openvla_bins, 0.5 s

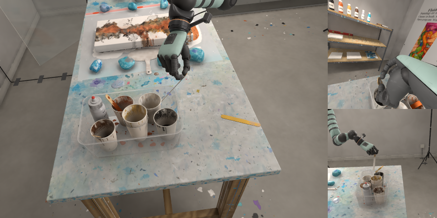R 55 -95 754, 24 86 45, -58 50 -64, 5, tips 16 31 109, 22 58 110, 5 45 63, -12 43 56, -28 40 51. Base. Camera 1637, -6 -66 -75

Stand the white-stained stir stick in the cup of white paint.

74 110 148 122 179 120 0 128 128 128 128 128 128 128 127 129 128 128 128 128 128 129 128 128 128
